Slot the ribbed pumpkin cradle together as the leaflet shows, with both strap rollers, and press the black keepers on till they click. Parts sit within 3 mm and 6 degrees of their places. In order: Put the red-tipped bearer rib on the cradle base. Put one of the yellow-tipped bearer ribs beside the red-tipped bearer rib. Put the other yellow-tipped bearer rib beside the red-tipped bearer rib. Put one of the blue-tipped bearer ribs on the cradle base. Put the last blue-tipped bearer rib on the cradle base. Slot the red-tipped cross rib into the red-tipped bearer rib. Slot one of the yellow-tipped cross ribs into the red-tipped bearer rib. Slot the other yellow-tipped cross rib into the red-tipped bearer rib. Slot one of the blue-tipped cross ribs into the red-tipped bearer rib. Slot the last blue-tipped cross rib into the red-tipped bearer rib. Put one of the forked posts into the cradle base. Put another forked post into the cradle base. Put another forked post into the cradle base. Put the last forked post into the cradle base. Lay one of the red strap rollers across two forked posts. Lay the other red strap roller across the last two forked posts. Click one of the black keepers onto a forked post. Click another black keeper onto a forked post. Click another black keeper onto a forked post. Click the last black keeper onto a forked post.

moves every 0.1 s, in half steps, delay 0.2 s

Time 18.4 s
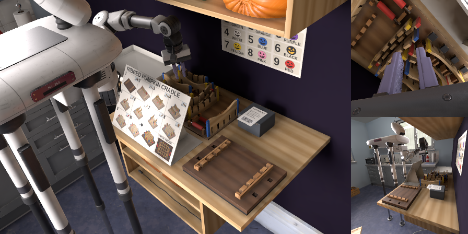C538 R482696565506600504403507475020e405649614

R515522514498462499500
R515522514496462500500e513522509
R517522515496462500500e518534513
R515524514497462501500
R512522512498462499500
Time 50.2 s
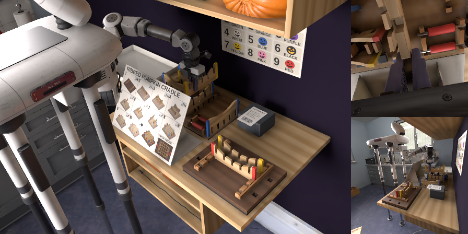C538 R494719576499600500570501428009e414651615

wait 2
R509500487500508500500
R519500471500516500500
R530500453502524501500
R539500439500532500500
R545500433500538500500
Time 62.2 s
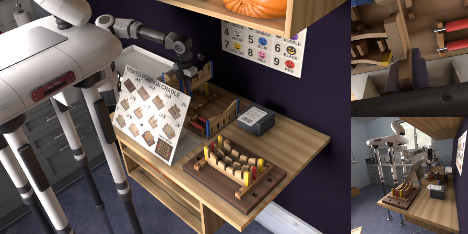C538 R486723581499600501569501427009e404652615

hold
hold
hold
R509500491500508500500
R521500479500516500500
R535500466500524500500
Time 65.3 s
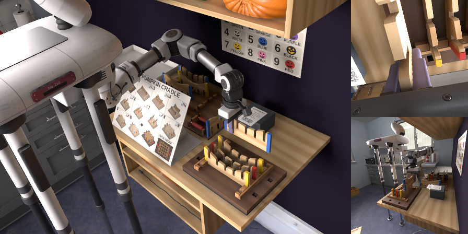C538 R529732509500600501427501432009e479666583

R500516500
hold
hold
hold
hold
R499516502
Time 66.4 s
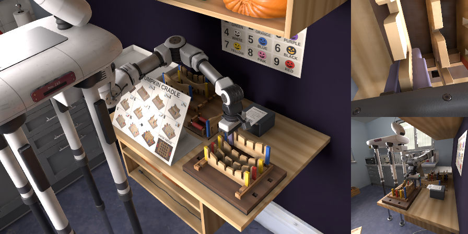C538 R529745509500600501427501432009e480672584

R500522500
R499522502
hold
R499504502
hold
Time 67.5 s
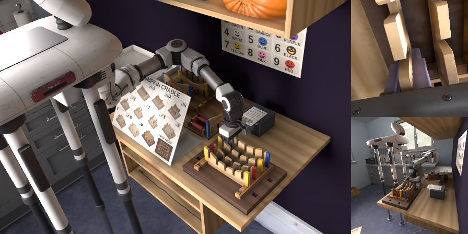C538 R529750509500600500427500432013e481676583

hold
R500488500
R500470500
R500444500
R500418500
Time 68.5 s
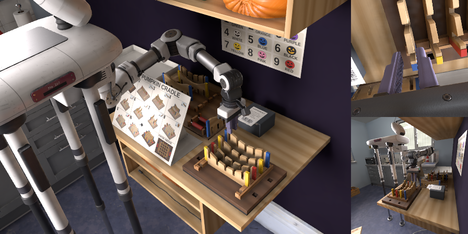C538 R527724513500600500427500432020e476662587

R471492604
R470500606
R468502605
R468502605e421512555
R470502606e422516548
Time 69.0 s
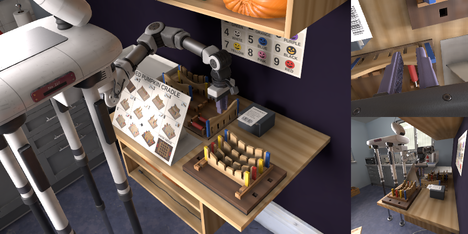C538 R520721537500600500427500432020e461661601

R470502606
R470502606
R468500605
R468500605
R471500604
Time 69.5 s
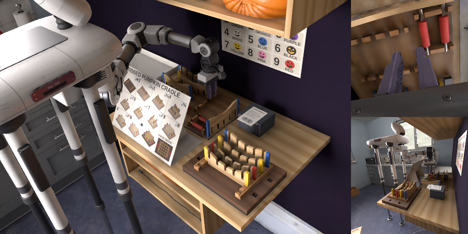C538 R511721567500600499427499432020e434665615

R471502604
R470502606
R468500605
R468500605
R470502606
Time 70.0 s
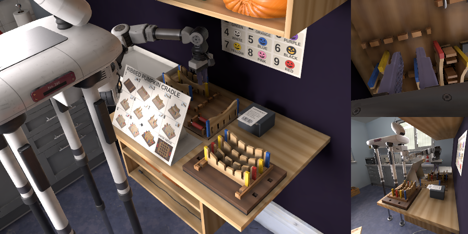C538 R503721595499600499427499432020e416667619

R470502606
R471500604
R469500603
R471502599
R473502590
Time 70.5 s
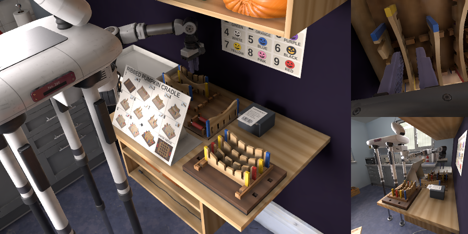C538 R494721623499600499427499432020e405669619

R478500576
R482500558
R488500538
R494500521502500501500
hold
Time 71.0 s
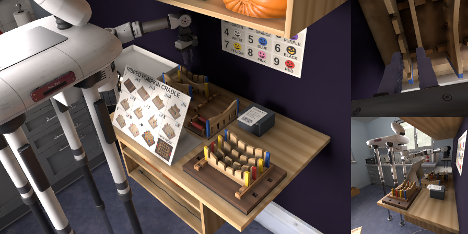C538 R489722641499600499427499432020e402670619

hold
hold
hold
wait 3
R499518511
R496538521
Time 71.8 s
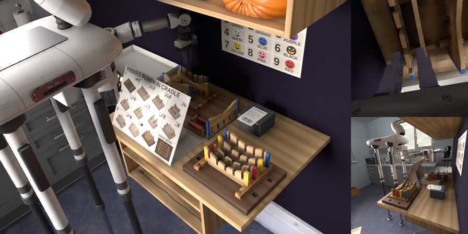C538 R488722642499600500427499432020e402670619

R492564530
R491580531
R494586521501498498500
R497582510
R498576504
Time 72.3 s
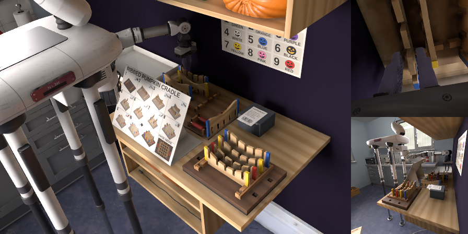C538 R487738649499600500427499431020e402678620

R499566502
R500550500
R500534500
R500516500
hold
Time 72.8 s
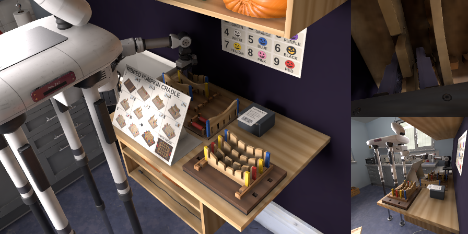C538 R487754649500600500427500431020e402686620

R500500500
hold
R500500500500500500480
hold
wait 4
R500496500
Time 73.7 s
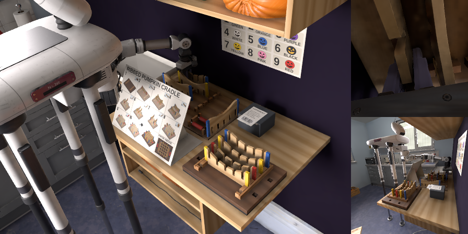C538 R487755649500600500427500431009e402686620

R500480500e502500501
R500460500e502490501
R502434501500500500500e497470501
R500414500
R501406498
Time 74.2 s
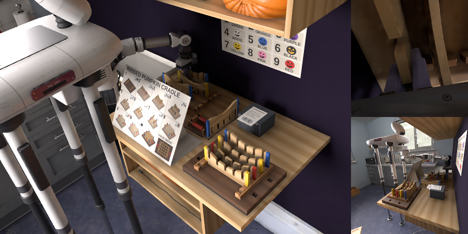C538 R487747649500600500427500431009e402683620

R501404498
R500420500
R500436500
R500454500
R500470500
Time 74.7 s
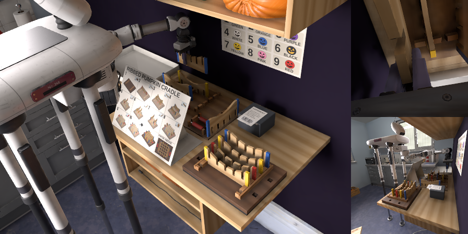C538 R487725649499600500427500431009e402672620

R500486500
hold
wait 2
R500498500
R504498488
R508500470
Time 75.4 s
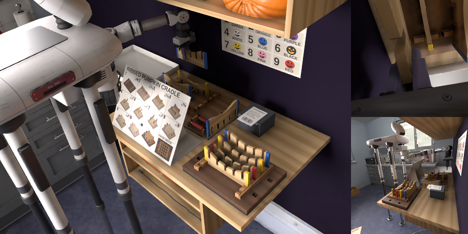C538 R487721649499600500427500431009e403670619

R516500445
R522498419
R527498402
R527500395
R527500393
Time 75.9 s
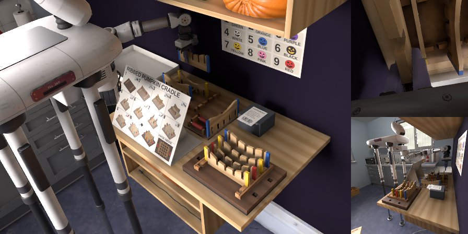C538 R491720635499600501427500431009e403669619

R527500393
R528500393
R528500393
R529500392
R529498392
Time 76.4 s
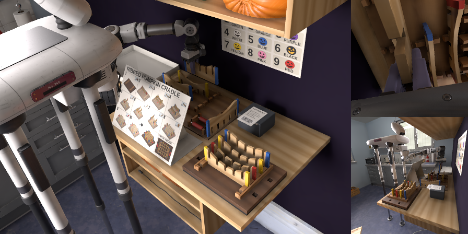C538 R498721607499600501427500431009e411667619

R528498393
R528500393
R528500393e569500487
R528500393
R527500391
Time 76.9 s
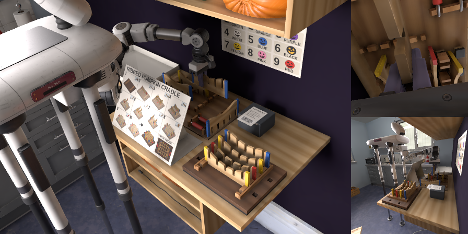C538 R506721578499600501427500431009e427664617

R527498391
R527498393
R522500393
R516500392
R512498390
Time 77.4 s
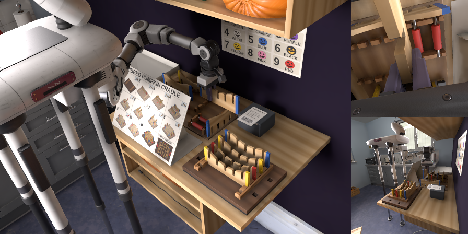C538 R513721550499600501427500431009e449662608

R503498390
R497500389498502499500
R490500390
R483500391
R476498392
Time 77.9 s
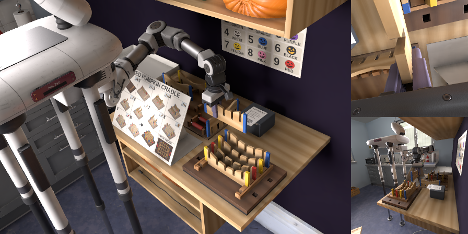C538 R515721520499600501427500432009e468659594

R471498392
R470500394
R470500394
R472514403
R477540421e540520437
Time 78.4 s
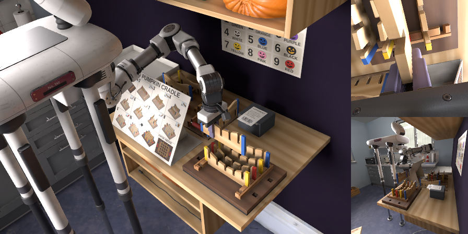C538 R509721495500600501427500432009e480656579

R486560448
R495566478
R499556497
R499542502
R500524500
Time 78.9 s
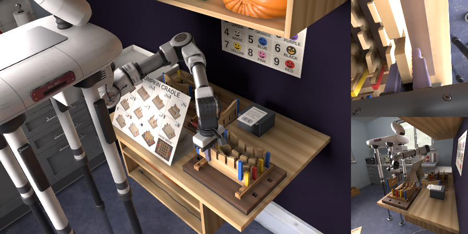C538 R504733477500600501427500432009e489662565

hold
R500500500
hold
hold
R499516502
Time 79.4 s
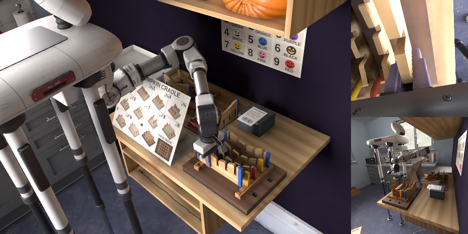C538 R504738477500600500427500432009e490664564

R499532502
R499538502
R502536501
R500532500
R500526500
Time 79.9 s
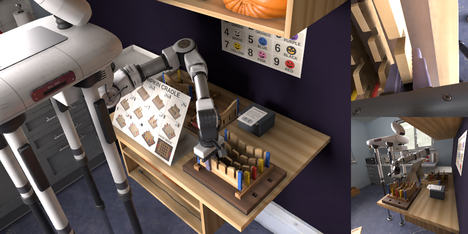C538 R504745478500600501427500432009e491667564

R500520500
R500518500
R500512500
hold
hold
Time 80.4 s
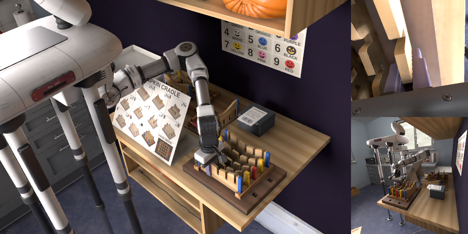C538 R504750477500600500427500432009e491670564

R502502501500500500511
hold
hold
hold
R498488499
R498468499
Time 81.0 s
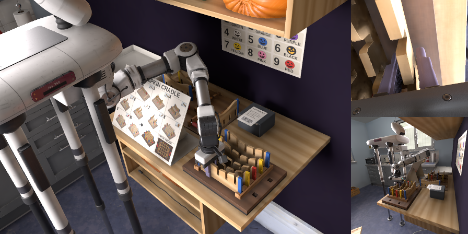C538 R504751478500600500427500432020e491670564

R500442500
R500416500
R502402505
R508396515
R522414538
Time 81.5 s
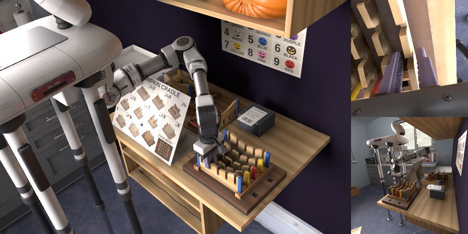C538 R504734478500600500427500432020e489661565

R539448566
R551478586
R556494595
R557500596
R557502596
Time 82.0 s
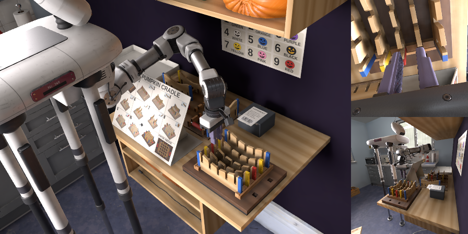C538 R513721493500600500427500432020e482657575

R549502598
R540500603e461516552
R524500605
R505502607
R482502607
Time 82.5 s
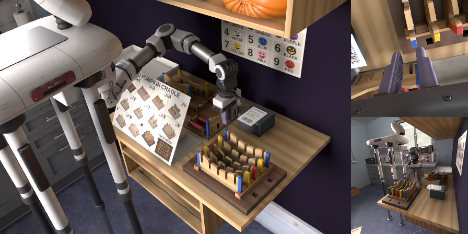C538 R526721522499600500427500432020e470661592

R463500602
R447500597
R435502590
R430502586
R430500583
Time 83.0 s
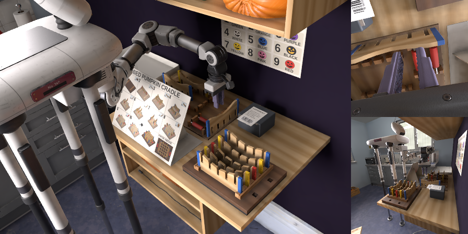C538 R515721549500600500427500432020e448662609

R427500584
R427500584
R427502584
R428502582
R430500583
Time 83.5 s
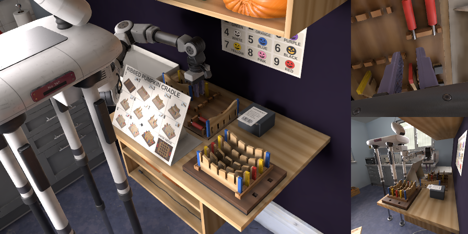C538 R495721571500600500427500432020e419663618

R429500585
R428502582
R430502582e405522489
R437500573
R447500561
